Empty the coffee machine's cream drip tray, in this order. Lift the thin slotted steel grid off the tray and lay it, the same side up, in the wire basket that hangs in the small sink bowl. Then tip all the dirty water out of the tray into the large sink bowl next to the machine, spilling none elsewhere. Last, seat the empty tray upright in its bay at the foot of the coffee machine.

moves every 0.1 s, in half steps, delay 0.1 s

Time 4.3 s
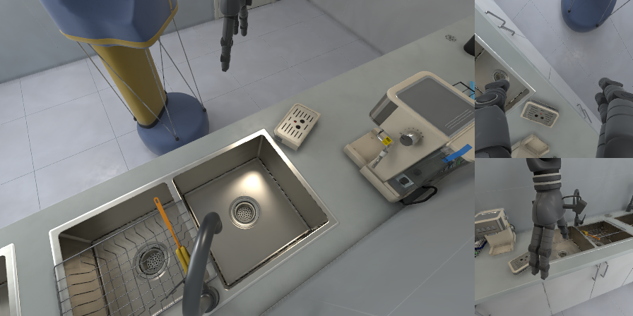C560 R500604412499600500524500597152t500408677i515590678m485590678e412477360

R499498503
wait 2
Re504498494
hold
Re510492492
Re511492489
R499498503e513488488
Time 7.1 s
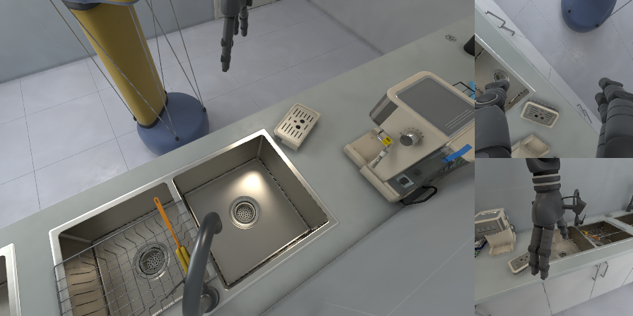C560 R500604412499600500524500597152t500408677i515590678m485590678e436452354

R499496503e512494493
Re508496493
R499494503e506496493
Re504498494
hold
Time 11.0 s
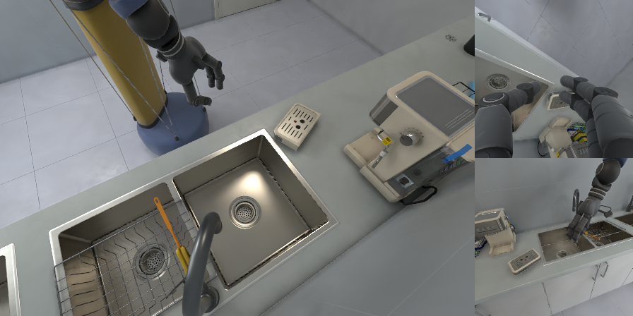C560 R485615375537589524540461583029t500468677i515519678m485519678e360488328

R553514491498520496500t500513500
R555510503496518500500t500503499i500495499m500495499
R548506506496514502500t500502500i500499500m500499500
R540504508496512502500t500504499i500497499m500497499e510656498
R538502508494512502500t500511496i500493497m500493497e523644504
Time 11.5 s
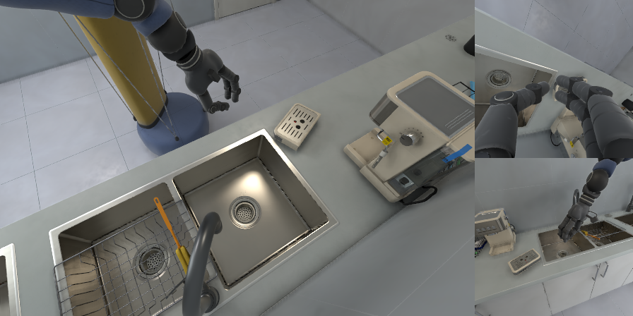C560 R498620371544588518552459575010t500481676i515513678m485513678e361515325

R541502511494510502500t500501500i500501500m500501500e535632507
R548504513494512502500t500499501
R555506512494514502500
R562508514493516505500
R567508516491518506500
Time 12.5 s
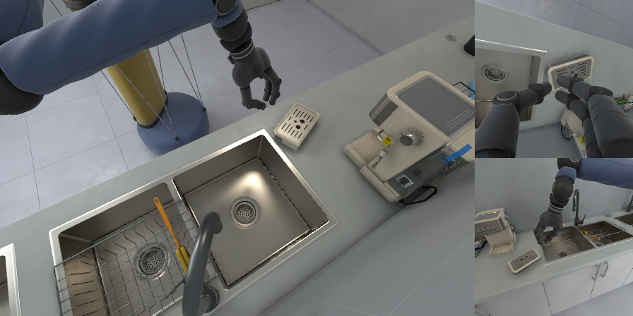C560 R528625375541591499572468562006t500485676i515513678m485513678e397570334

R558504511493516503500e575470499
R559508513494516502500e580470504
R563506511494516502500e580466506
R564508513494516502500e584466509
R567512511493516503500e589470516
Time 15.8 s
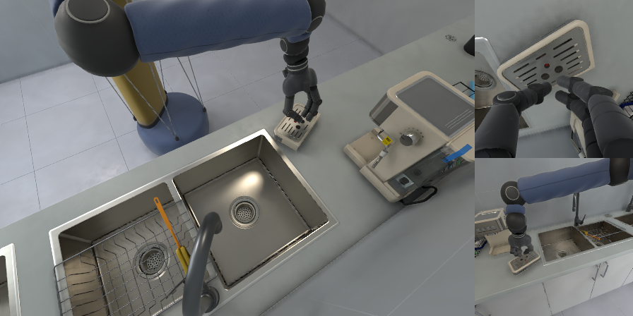C560 R564648379532592478589479539006t500485676i515513678m485513678e446553341

R500518500
R500516500
R499512503
R499508503
R499506503
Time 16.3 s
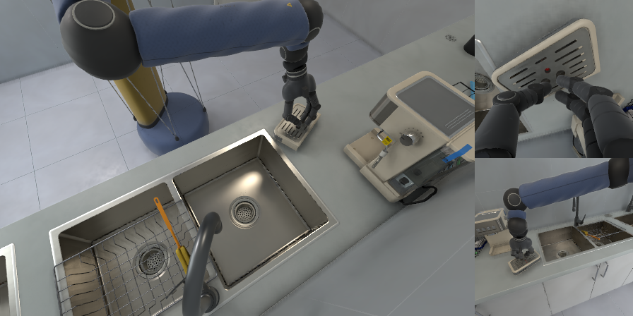C560 R564653379532592478589479539006t500485676i515513678m485513678e446555342

R499504503
R497502503
R499500503
R499500503
R499498503t500499501
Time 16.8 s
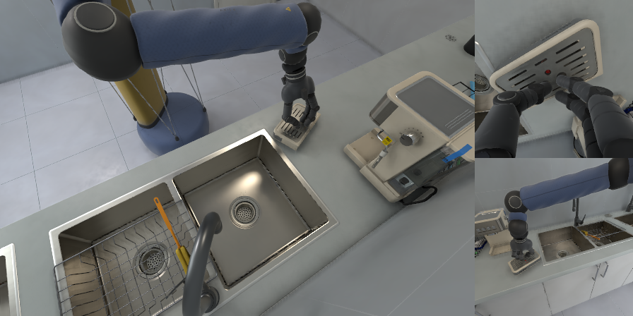C560 R564655379532592478589479539006t500485676i515513678m485513678e446556342

hold
hold
hold
hold
Rt500504500i500496500m500496500
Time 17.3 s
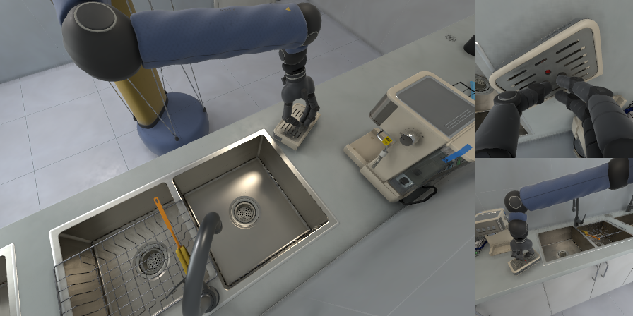C560 R564655379532592478589479539005t500486676i515513678m485513678e446556342

hold
Rt500505500i500499500m500495500
Rt500502500m500499500
Rt500503499i500497499m500499499
R499498503t500505497i500494498m500497498
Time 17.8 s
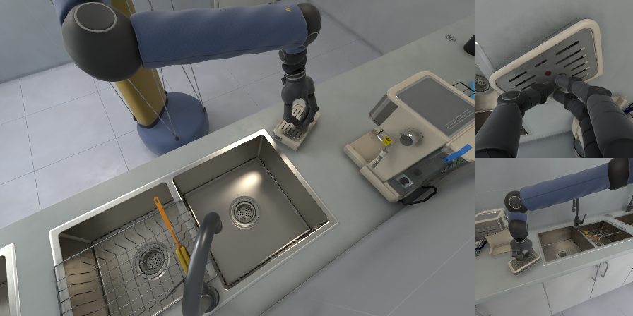C560 R564655379532592478589479539000t500490677i515512678m485509678e446556342

hold
Rt500504498i500495498m500497499
Rt500502499m500498500
R499498503i500497499
hold
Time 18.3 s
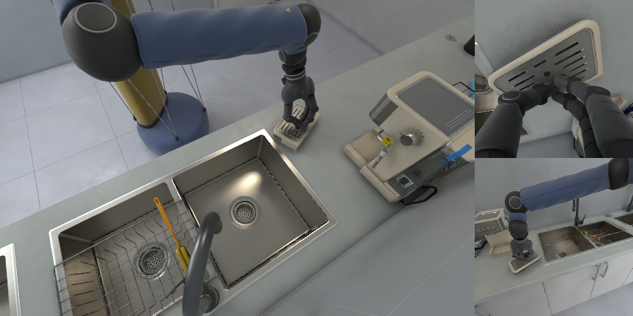C560 R564656379532592478589479539000t500492675i515510677m485507677e446556342

R499500503
Rt500503498i500496498m500499499
Rt500504498m500498499
R499498503i500495498
Rt500505498m500497499
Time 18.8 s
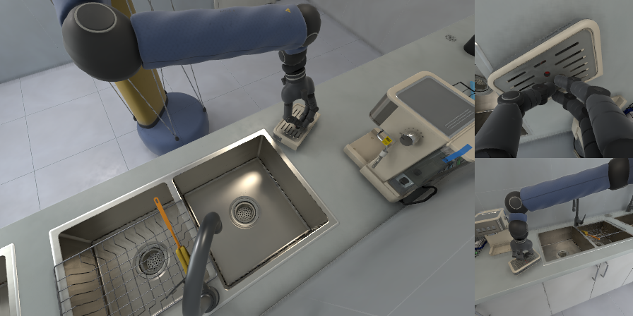C560 R564656379532592478589479539000t500493675i515510677m485507676e446556342

hold
hold
Ri500494498
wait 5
R499490503
R499484503
R499476503
R497472503
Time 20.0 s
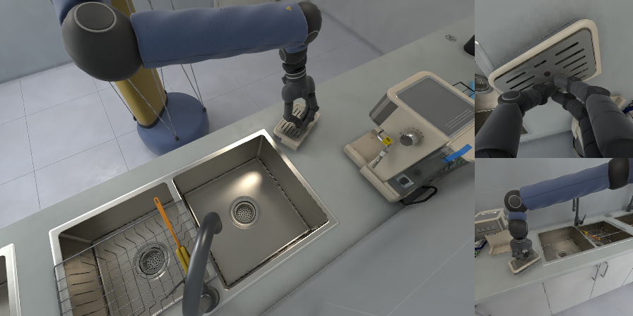C560 R564654379532592478589479539000t500493675i515509678m485506676e446556342

R496472502
R498478501
hold
R499494503
hold
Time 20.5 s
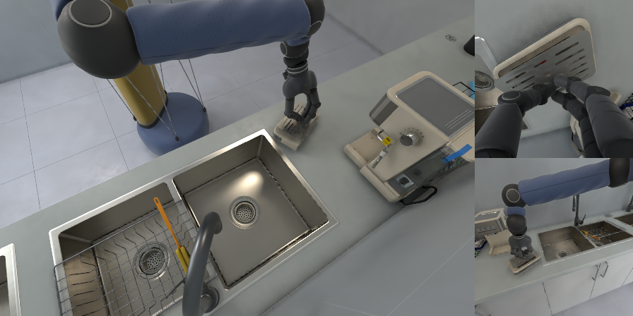C560 R564650379532592478589479539000t500493675i515509678m485506676e446554342

hold
R490482496
R478468483
R458466465500502500500
R437476450500504500500
R416486433500508500500
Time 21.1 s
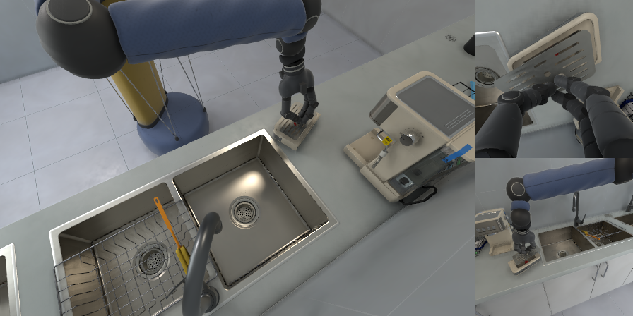C560 R558645374532592477590479539000t500493675i515509678m485506676e441552339

R405492420500508500500e399474459
R398494414500508500500e391466460
R396494415500508500500
R396496415500510500500
R395496413501510502500
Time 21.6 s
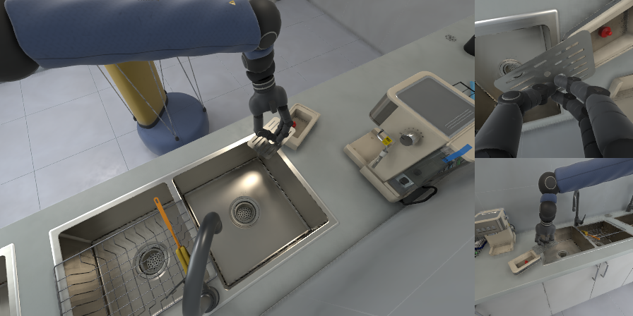C560 R533644352530592475592479532000t500493675i515509678m485506676e415544328

R398494414501508502500
R395496413500508500500
R395496413500508500500
R395494411500510500500
R398494414500510500500
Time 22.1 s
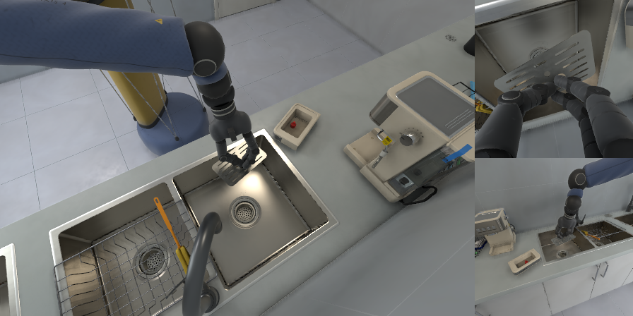C560 R506644329528592473595479525000t500493675i515509678m485506676e385534324

R396496415500508500500
R395496413500508500500
R397496412500510500500
R400500409500510500500
R403502406499508498500
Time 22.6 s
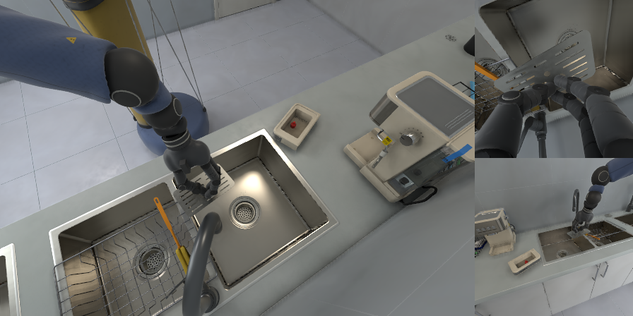C560 R479644306525592471596479516000t500493675i515509678m485506676e360520325

R404506403499508498500e439462514
R407510404499508498500
R410510401499508498500
R408510401497508499500
R408512401497508499500
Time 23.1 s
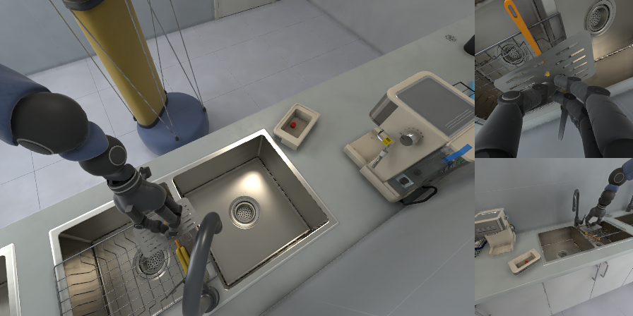C560 R455647280524592469597478509000t500493675i515509678m485506676e346509329

R411514403499508498500
R415530409499508498500
R425546416497508499500
R448568446497506499500
R471580471
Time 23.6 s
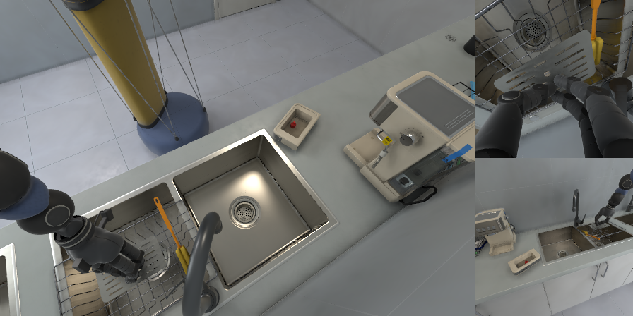C560 R434656255523591467597477503000t500493675i515509678m485506676e342506330

R488582492
R497570499
R500556506
R500540506
R498520505
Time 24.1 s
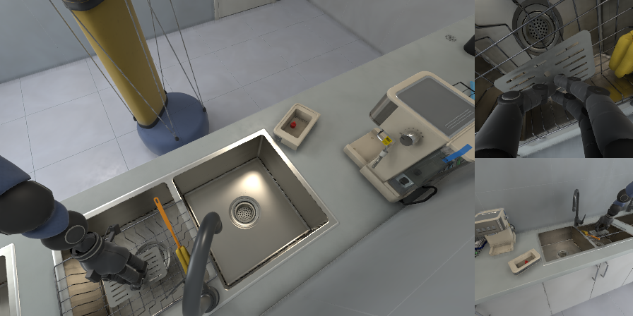C560 R432675253523591466597476502000t500493675i515509678m485506676e350515327

hold
hold
hold
R501496502
hold
R501496502
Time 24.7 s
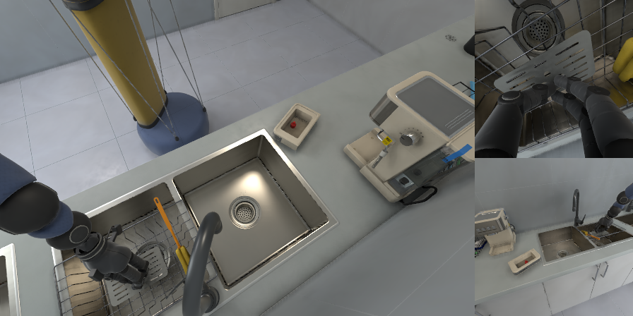C560 R432677253523591466597476502000t500493675i515509678m485506676e352516327

R501496502
R501496502
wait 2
R499498503
R499502503
R499504503
R499504503
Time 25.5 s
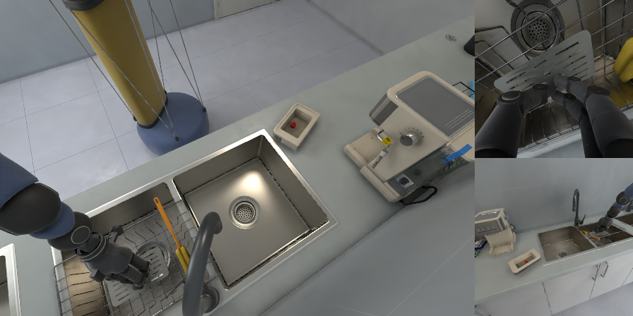C560 R432678253523591466597476502000t500493675i515509678m485506676e352517327

R499504503
R499506503
R498506501
R498504501
R499494503
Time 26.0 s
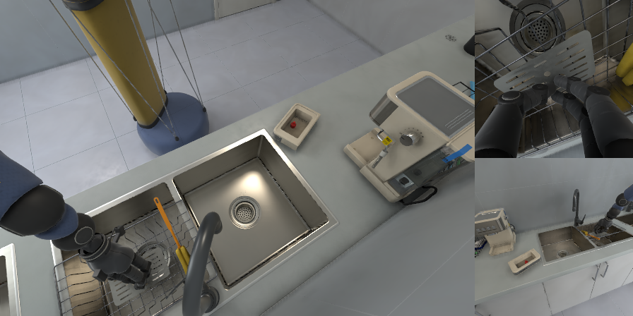C560 R432680253523591466597476502000t500493675i515509677m485506676e353518327

hold
hold
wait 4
R498496501t500502498i500497498m500500499
Rt500497501i500501500m500504501
Rt500493502i500504501m500507502
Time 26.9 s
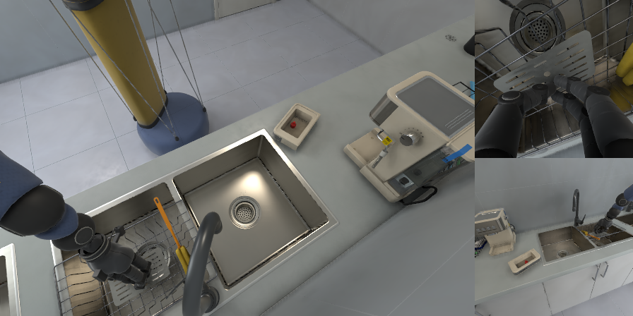C560 R432680253523591466597476502000t500492675i515509677m485506676e353518327

Rt500492502i500505501m500507502
Rt500493502
Rt500495501
R499494503t500496501
R499490503t500496501
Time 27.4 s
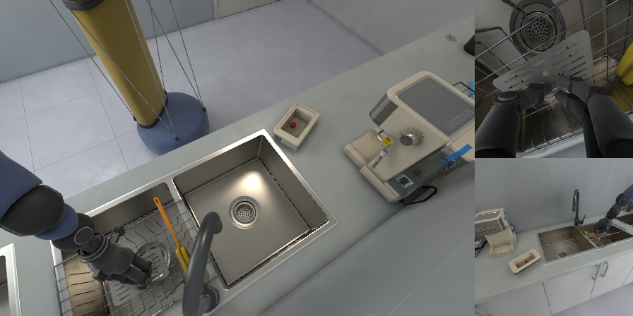C560 R432680253523591466597476502005t500486676i515513678m485513678e353518327

R499482503
R499472503
R499466503t500502500
R499468503
R499478503
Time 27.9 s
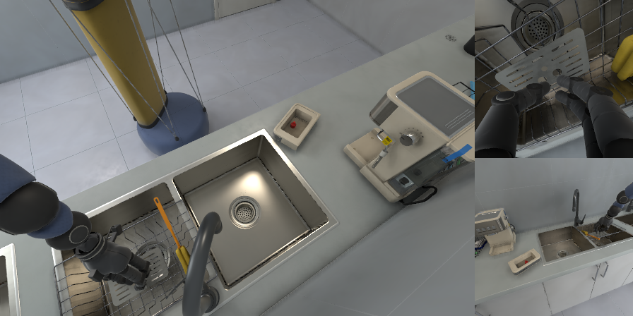C560 R432675253523591466597476502009t500482677i515514678m485514678e351515327

hold
hold
hold
R498476501
R499454503
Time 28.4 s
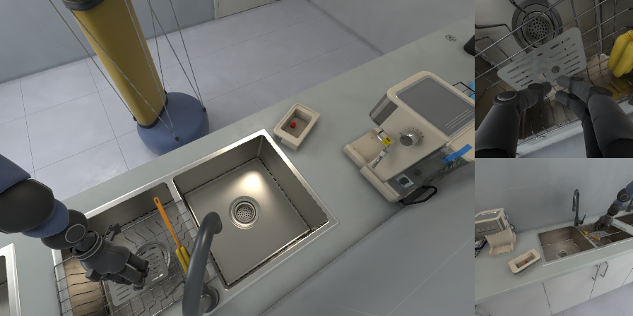C560 R432673253523591466597476502007t500484677i515514678m485514678e350514327

R500430504
R503418512t500497500i500504500m500504500
R512414525500496500500t500488500i500512500m500512500
R526418543499492503500t500480500i500520500m500520500
R545432572499488503500t500475500i500523500m500523500
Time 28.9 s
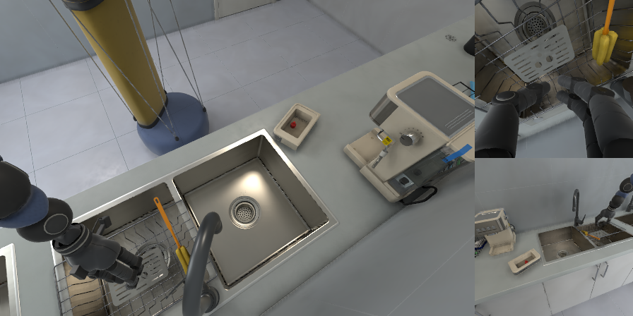C560 R433657255523591466597476503015t500480677i515518678m485518678e343505330

R561444596497484503500t500474499i500526500m500526500
R569456612498482505500t500474500i500528500m500528500e498502501
R572460618498480505500t500474500i500529500m500529500e507510497
R574462617498480505500t500475500i500527500m500527500e509518494
R575462621498480505500t500473499i500525499m500522499e518522491
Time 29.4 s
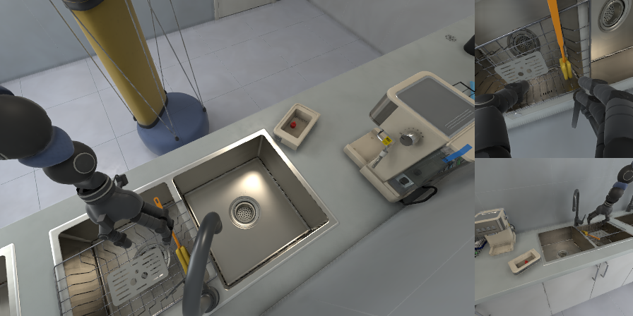C560 R449643279525591467596480517096t500440677i515558679m485558679e340502332

R580462621495480504500t500476499i500524499m500523499
R578472622495480504500t500488500
R585476612497480503500
R594486609497480503500t500496499m500503500
R601498604495480504500t500497499m500501500
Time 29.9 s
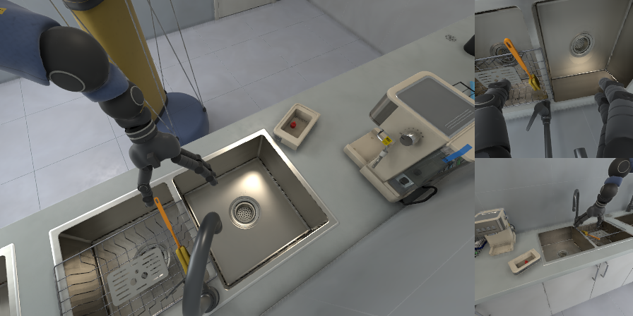C560 R469635309527591468592485535152t500411677i515591678m485590678e347508328

R605506600495480504500
R608508594495480504500
R606510595495480504500
R607508597494480502500
R606508595494480502500
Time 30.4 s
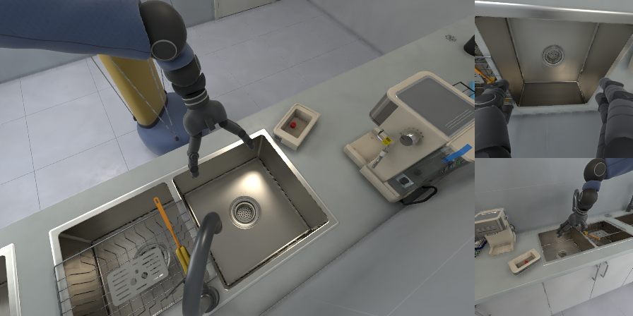C560 R496637334530590469585490552152t500408676i515591678m485591678e373527324

R606508595494480502500
R606510595494480502500
R606510595494480502500
R606508595494482500500
R604508596494482500500e621548533
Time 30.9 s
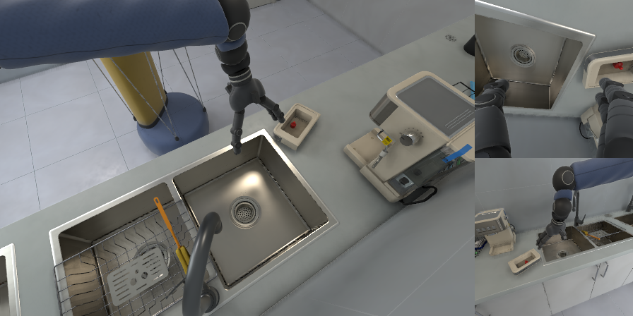C560 R524640358533590471574494567152t500408676i515591678m485591678e404546327

R603510594494480500500e619538538
R595510584494482500500e609514535
R581514571494486500500e593504533
R565522553496488500500
R547530537497490499500
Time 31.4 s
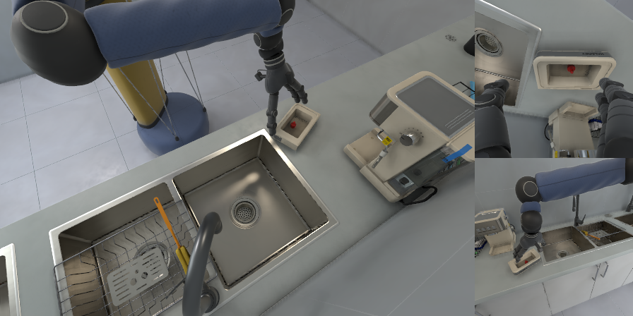C560 R550644380537589472562499578152t500408676i515591678m485591678e435553337

R529534518
R516534507
R504520500
hold
hold
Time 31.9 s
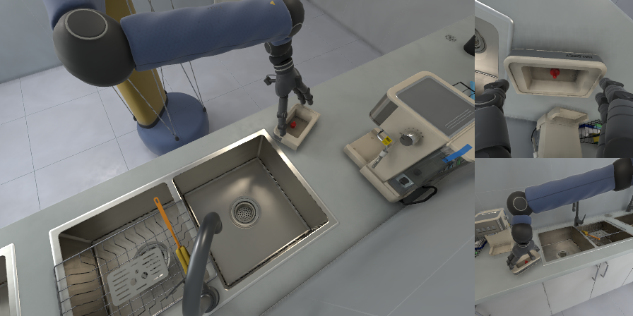C560 R558652384538588472559500581152t500408676i515591678m485591678e442558341

R497496503
hold
hold
R497496503
hold
R497496503
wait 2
Rt500499499i500501499m500502499
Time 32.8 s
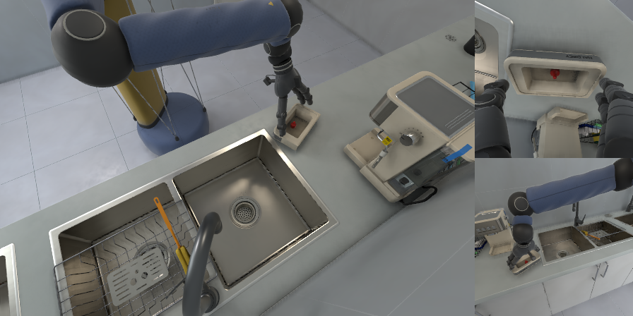C560 R558652384538588472559499581152t500408676i515591678m485591678e441558341

Rt500491495i500509495m500509495
Rt500482488i500519489m500519489
Rt500477484i500524485m500523485
Rt500481485i500519487m500519487
hold
Rt500496496i500505496m500505496
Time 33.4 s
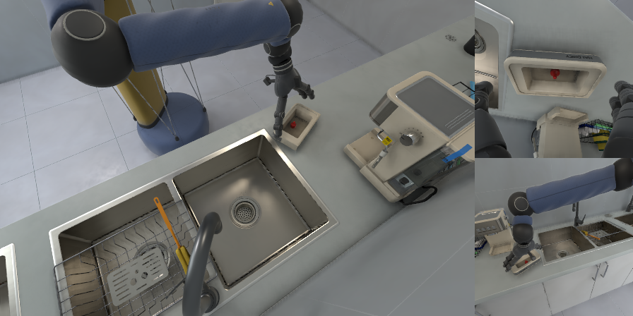C560 R558652384538588472559500581152t500385660i515614664m485614664e441558341

hold
hold
R500510500
R504524498
R506534498501500502500
R506536498
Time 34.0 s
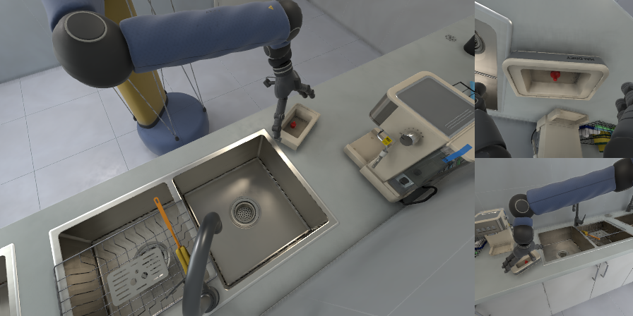C560 R559655384538588472559500581152t500381656i515618660m485618660e441559341

R504534498
R501526497
R499512498
R498502501
hold
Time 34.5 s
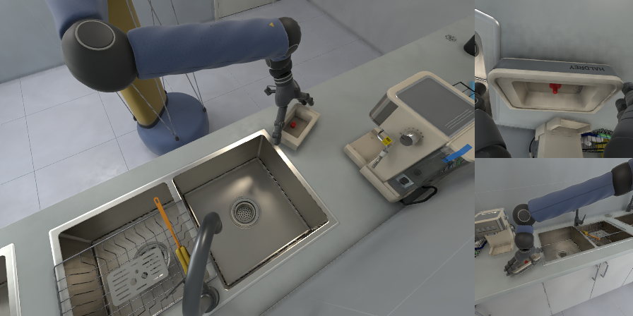C560 R560663383537589473559500581152t500381656i515618660m485618660e441563342

Rt500505505i500495503m500495503
Rt500513511i500487508m500487508
Rt500513511i500487508m500487508
Rt500513510i500502498m500489507
R499498503498500501500i500506496m500488508
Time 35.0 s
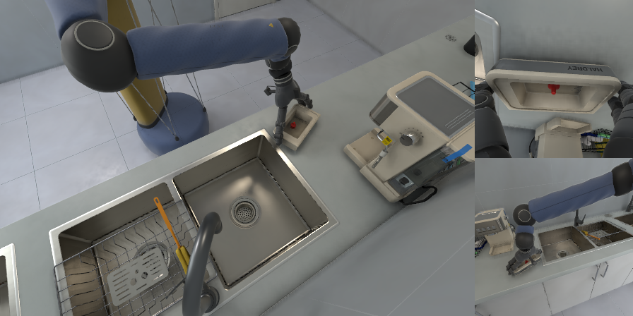C560 R560663383538589473559500581152t500392666i515609666m485607667e441563342

R499498503t500502501i500498501m500496503
Rt500508504i500489506m500494502
Rt500517508i500483509m500487505
Rt500525511i500481510m500481508
Ri500484508
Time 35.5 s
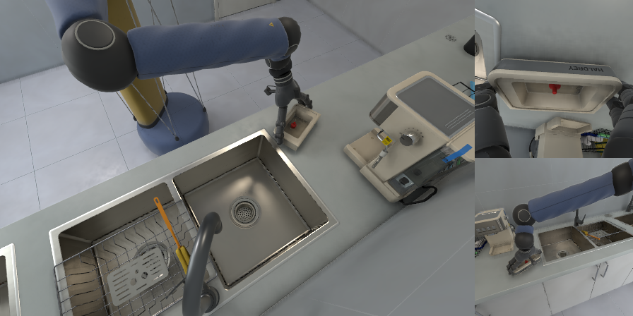C560 R560663383538589473559500581152t500395669i515608666m485605668e441563342

Ri500484508
Rm500482508
hold
R499496503
R499490503
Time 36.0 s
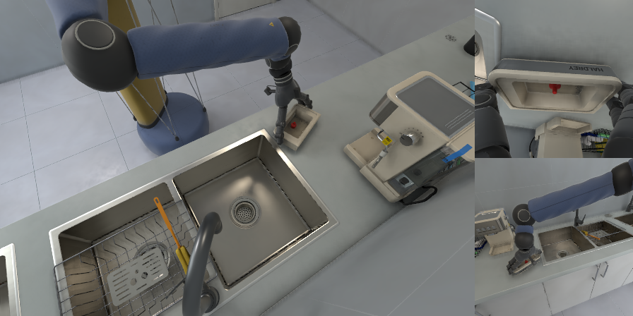C560 R560663383537589472559500581152t500396669i515607666m485604669e441563342

R499484503
R499478503i500485508m500481509
R499476503
R499476503
R499478503
